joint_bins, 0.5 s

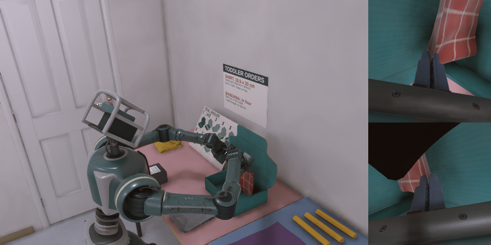R joints 82 32 -79 85 -116 57 -41, 648 -88 179, 60 32 -73, 77 1 64, 3. L joints 87 14 -84 77 50 -76 -23, 643 29 175, 64 0 -77, -77 -2 -64, 2. Torso joints 357. Base. Camera -164 -1162 1055, 37 83 -41, 90 -44 -8

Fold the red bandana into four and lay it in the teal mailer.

129 123 128 116 131 126 121 0 131 125 125 116 132 135 123 0 128 128 128 128
